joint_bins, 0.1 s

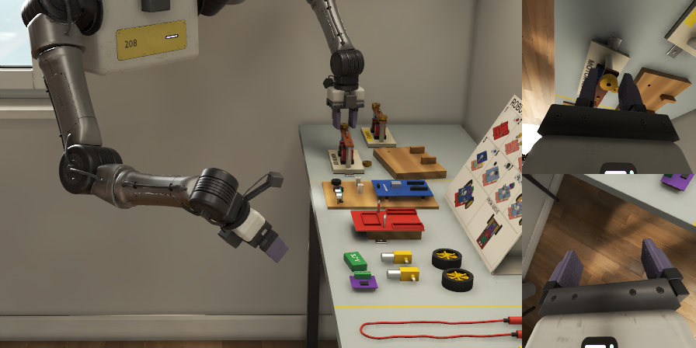R joints 32 13 -15 70 59 -88 112, 596 -153 905, 6 66 -74, 99 -15 -5, 94. L joints 37 100 -84 115 75 -45 -11, 240 555 919, -1 0 -100, 53 85 0, 36. Torso joints 443. Base. Camera 1554 -1152 1557, -65 68 -35, 72 69 0

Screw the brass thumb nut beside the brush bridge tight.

128 128 128 128 128 128 128 255 128 128 128 128 128 128 168 96 128 128 128 128
